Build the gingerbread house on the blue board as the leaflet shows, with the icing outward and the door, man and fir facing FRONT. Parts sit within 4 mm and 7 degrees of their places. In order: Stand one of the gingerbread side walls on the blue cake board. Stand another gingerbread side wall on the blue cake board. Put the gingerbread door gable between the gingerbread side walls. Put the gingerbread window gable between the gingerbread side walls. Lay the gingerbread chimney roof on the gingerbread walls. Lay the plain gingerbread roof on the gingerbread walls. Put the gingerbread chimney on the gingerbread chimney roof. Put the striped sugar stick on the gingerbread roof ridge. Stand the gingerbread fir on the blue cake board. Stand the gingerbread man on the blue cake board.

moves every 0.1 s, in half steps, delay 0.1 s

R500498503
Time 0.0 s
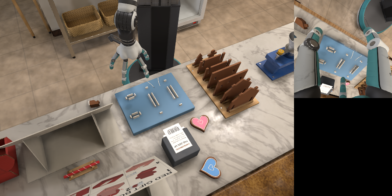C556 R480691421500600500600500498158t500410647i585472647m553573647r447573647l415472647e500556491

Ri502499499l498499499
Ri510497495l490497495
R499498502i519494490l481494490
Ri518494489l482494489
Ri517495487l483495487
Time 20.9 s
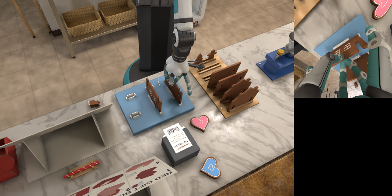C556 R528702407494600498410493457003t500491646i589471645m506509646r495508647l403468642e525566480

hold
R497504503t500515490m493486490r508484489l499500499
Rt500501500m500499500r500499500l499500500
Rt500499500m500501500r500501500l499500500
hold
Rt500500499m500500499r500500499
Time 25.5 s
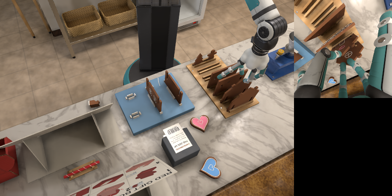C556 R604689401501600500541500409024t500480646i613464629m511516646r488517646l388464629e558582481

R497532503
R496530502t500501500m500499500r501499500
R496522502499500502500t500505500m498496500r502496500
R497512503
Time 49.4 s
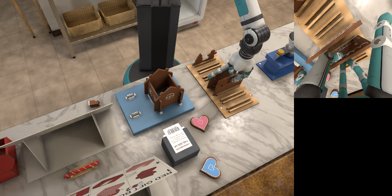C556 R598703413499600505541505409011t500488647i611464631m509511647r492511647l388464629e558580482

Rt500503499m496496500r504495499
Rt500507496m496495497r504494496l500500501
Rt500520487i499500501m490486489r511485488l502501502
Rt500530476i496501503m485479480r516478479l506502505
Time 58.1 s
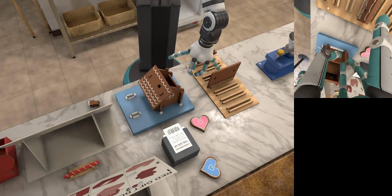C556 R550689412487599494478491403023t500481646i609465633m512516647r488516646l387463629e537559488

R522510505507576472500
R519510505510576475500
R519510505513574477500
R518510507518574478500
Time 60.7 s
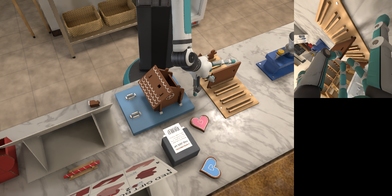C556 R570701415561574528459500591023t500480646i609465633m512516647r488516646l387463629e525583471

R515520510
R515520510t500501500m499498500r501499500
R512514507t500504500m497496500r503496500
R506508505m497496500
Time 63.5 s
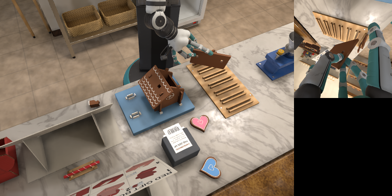C556 R547680433572570497533469589003t500490646i595469643m505507646r494507647l410471645e508552493

R428504515520548483500
R432512504518548478500i497501501
R435518493518546476500i497501501
R439522483517544473500
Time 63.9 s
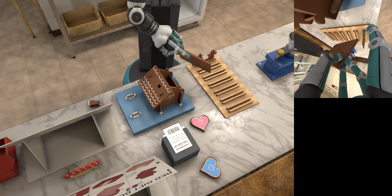C556 R533680434576562482555453569003t500490646i592471644m505507646r494507647l411471645e500553494

R446522474517542470500
R456520469514536470500
R465516471512530473500
R477510478508522481500
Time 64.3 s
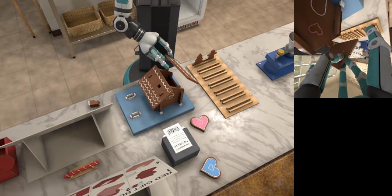C556 R521685428580549465560433543003t500490646i589471645m505507646r494507647l411471645e489562489

R487506487505512488500
R495502496
R500500500498502499500
R500498503
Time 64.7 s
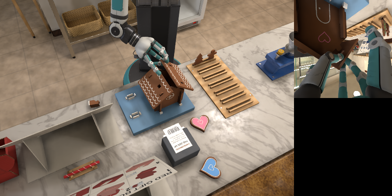C556 R518687424580543458557425533003t500490646i589471645m505508646r494507647l411471645e485567487

R500498503t499529477m483473475
hold
hold
R502498501
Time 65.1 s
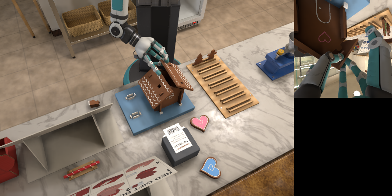C556 R518687424580543458557425533003t500490646i589471645m505508646r494507647l411471645e485567487

R503498503t499528478
hold
hold
Rt499528478r518477478
Rt499528478m483472474
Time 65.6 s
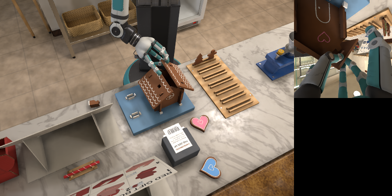C556 R518687424580543458557425533003t500490646i589471645m505507646r494507647l411471645e486567487

R499500502t499528478
R497502500501498498500t499528478
R493504499503496497500t499528478
R488508498504496495500t499528478r517478478
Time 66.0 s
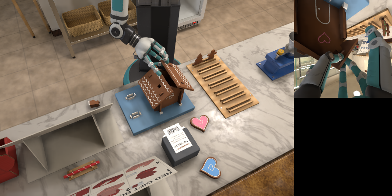C556 R518688423581542459556424533003t500490646i589471645m505507646r494507647l411471645e485568486

R488510498505496497500t499528478
R488512498t498528478
R490510497t498528478
R491510498t498528478m483472473
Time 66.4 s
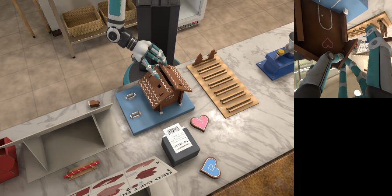C556 R515691422582542462554422532003t500490646i589471645m505507646r494507647l411471645e483572485

R493508499t498528478
R494504501t498528478
R497502500t498528478
R499500502t498528478
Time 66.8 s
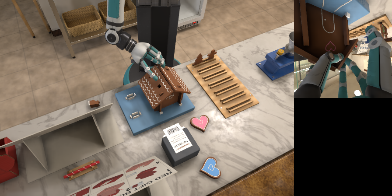C556 R514692422582542462554422532003t500490646i589471645m505507646r494507647l411471645e482573484

Rt498528478
Rt498528478
Rt498528478
Rt499515490m491484488r510488490
R499500502t500499500m500499500r500499500
Rm501500500r500501500
R499500502
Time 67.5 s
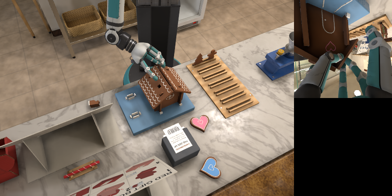C556 R514692422582542462554422532007t500489646i589471645m506509647r493509648l411471645e482574484

Rt500500499m500500499r500500499
Rt500499500i502499499m501500499l498499499
Rt500495500i503499499m503503499r498503499l497499499
Rt500493501i513496493m505504499r497504499l487496493
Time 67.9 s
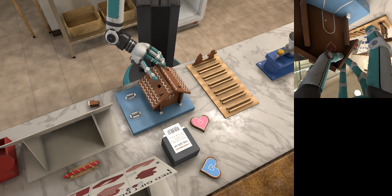C556 R514693422582542462554422532011t500487646i591471644m507512647r492511648l410471644e482574484

Rt500495500i516495490m505504499r497504498l484495490
Rt500498500i514495490m503503500r498503499l485495490
Ri511496492m501501501r499501500l489496492
Rt500500501i507497494l493497494
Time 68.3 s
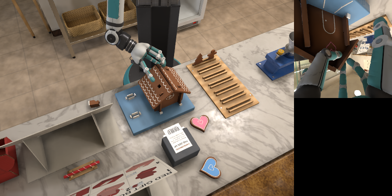C556 R514693422582542462554422532021t500482646i608465633m511515646r489515646l392465633e482574484

Ri505499496m499499500l496499496
Ri502499498m499499500
hold
R498498506l498499498
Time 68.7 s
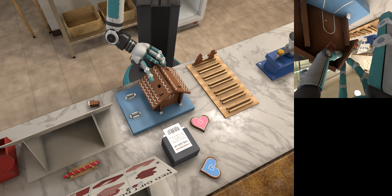C556 R514693422582542462554422532021t500482647i612463630m511514647r489515647l392465633e482574484

R494498516l498499498
R488498527499498502500
R479500537493496505500
R468502536483490514500t500497500m502503500r498502500
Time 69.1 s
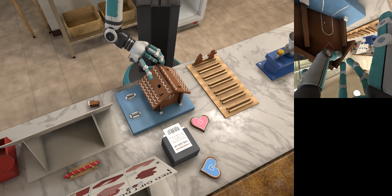C556 R512693426582543462555423533020t500482647i612463630m511514647r489515647l392465634e481573485

R458506522469480529500t500493500m504506500r496505500
R454510509460470539500t500491500m506508500r494508500
R452512499453464544500t500492500i501500500m505507500r495507500
R450510495451460547500
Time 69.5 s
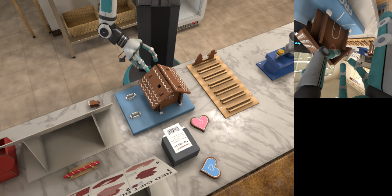C556 R501696429577553464561455565038t500473647i613463629m516521646r484521646l392465634e477571489

R449510496452456549500
R449510496452454549500
R450512495453452547500i501500499
R451512490457450545500
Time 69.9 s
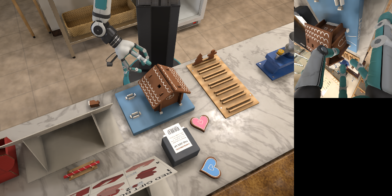C556 R490698428569565467544499590042t500471647i612464630m517523646r483523647l392465634e476569491

R449514486460448545500
R447514485463446545500
R447512482463442545500
R448512478464440543500
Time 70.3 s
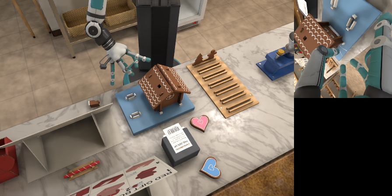C556 R477702424556578472492539592043t500471647i611464631m517524646r483523647l392465634e475570490

R449514476468440541500
R448514475471438541500
R448514475473436540500
R448514475475434539500
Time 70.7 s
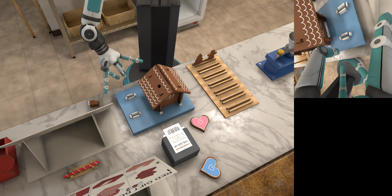C556 R465706418543587476439547563043t500471647i611464631m517524646r483523647l392465634e474574488

R449514474479432537500
R450514472482432537500
R452514473484430536500
R454514475485428534500
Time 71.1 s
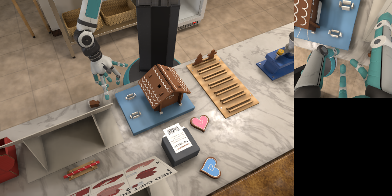C556 R454710412531593482408534521043t500471647i611464631m517524646r483523647l392465634e474578486

R455514476488428534500
R456514474492428532500
R459512474495428532500
R461514475497426532500
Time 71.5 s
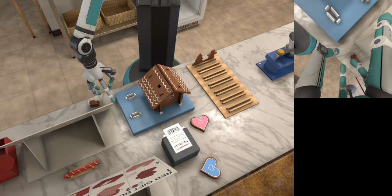C556 R442714406514598487410508458043t500471647i611464631m517524646r483523647l392465634e474587481

R462514474501426530500
R460514473505426528500
R461514475507424526500
R464512478508428525500
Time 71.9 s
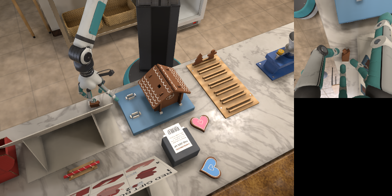C556 R433717399498600494449494414043t500471647i611464631m517524646r483523647l392465634e475598477

R468510479509438520500
R474508484507452516500
R485506490505468512500
R494500495503484505500
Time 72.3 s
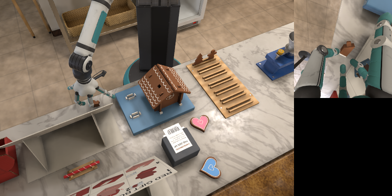C556 R427720396488599497483495402043t500471647i611464631m517524646r483523647l392465634e476605475

R498498499502494501500
hold
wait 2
R500502503
R500508503
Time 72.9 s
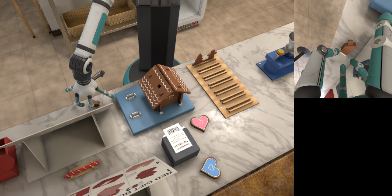C556 R426720395487599498488496401043t500471647i611464631m517524646r483523647l392465634e476607475

R500516503
R497524503
R497530503499502502500
R496526502t500503500m499499500r501499500l495499495
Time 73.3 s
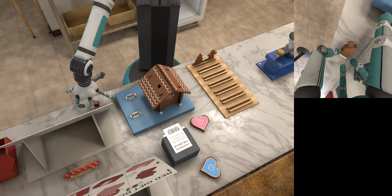C556 R426724395487599498488496401043t500471647i611464631m517524646r483523647l392465634e476611475

R499518502t500506500m497496500r503496500
R499510502t500506500
Rt500506500m497496500r503496500
Rt500504500m497496500r503496500
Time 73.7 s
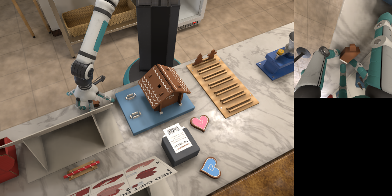C556 R425729395487599497487496401035t500476647i611464631m515521647r485521647l392465633e476615475

R502498501t500501500m499498500r502498500
Rt500502499i501500499l496498497
Rt500502499m499499499l497499497
Ri500500499
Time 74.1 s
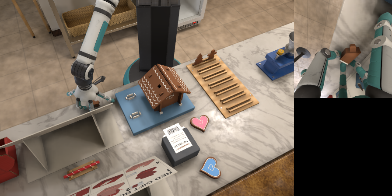C556 R425729395487599497487496401027t500480647i611464631m513518647r487518647l390464632e476615475

Rl501500500
Rm500499500l501500501
hold
Ri503499497
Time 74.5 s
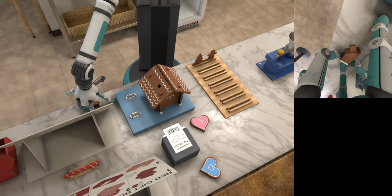C556 R425729395487599497487496401027t500480646i608465634m513518646r487518647l390464631e476615475

R500494503
R500490503501500498500l501500501
R500484503501500496500
R500476503499500494500
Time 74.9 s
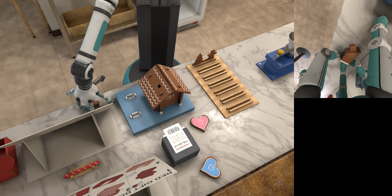C556 R425728395487599498487496401027t500480646i607466635m513518647r487518647l390464632e476615475

R500468503501500493500l499500499
R500466503502500491500
R500466503501500493500
R500468503501500496500l501500500
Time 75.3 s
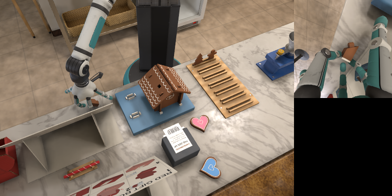C556 R425722395492600498487497401027t500480646i607466635m513518647r487518647l390464632e474613475

R502470501501500496500
R502476501
R500484503
hold
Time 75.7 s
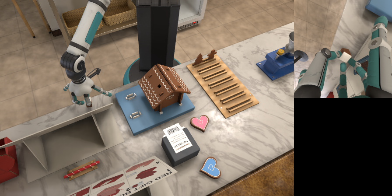C556 R425716395495600499487498401027t500480646i607466635m513518647r487518647l391464632e474610476

hold
Rm499499499
hold
R503496503t500504498i503499497m497497498r502497498l501500501
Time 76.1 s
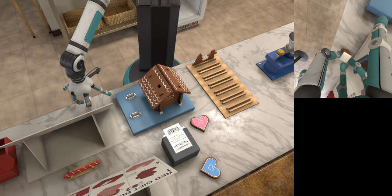C556 R425716395495600499487498401027t500480646i607466635m513518647r487518647l391464632e474609476

R503492503t500505498i501500499m497496498r503496498l503501502
R502486501t500505498i499500501m497495498l504502504
R500482503i498500501l505502504
R500478503i499500501l505502504
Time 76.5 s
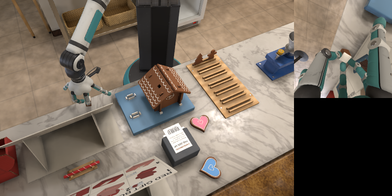C556 R425714395495600499487498401023t500482646i604466637m512518646r490515645l393465634e474608476

R502474501i499500501l506502504
R503476503i497501502l506502504
R503482503i498501501m498494498l506502504
R502488501
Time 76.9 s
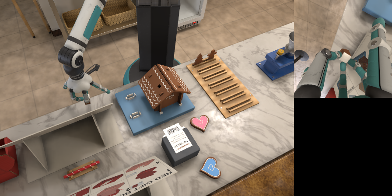C556 R425710395495600499487498401022t500482646i601467639m512518646r490514645l401468639e474604476

Rl505502503
R500496503
hold
hold
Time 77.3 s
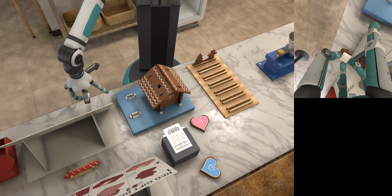C556 R425709395495600499487498401022t500482646i597469642m512518647r490514645l406470643e474604477

hold
R512492502500508500500
R524486502497520500500
R544476503497534500500
R561464504497546497500
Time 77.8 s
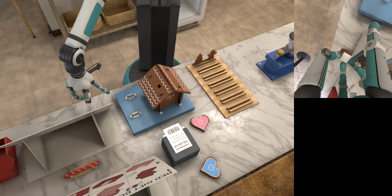C556 R427708395495600499480498402022t500482646i597469642m512518647r490514645l406470643e475600477

R578458502495550496500
R588456503494552498500
R594454502497550497500
R598452501497548497500
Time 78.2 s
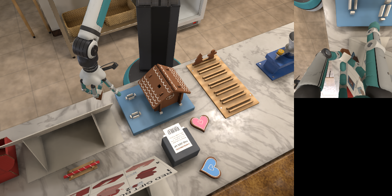C556 R444699395496600497445495416022t500482646i597469642m512518647r490514645l406470643e483585478

R604452500495544496500
R608452501497542495500
R608452501497542495500m497494497
R607454500497542495500
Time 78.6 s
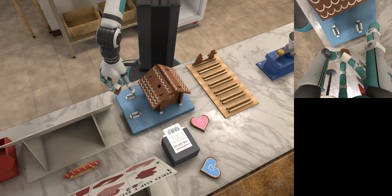C556 R467689395497600495420494440022t500482646i597469642m512518647r490514645l406470643e495571480

R601460500497540495500
R594466500497538495500
R588474500495534493500
R581484499495532493500
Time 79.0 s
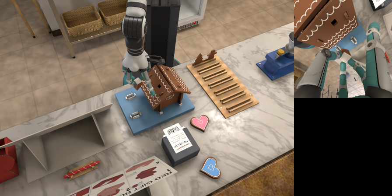C556 R492680395498600492404496471022t500482646i597469642m512518647r490514645l406470643e508560485

R565492499497526495500
R550498500498520496500
R533500498498514496500
R517500501497508497500
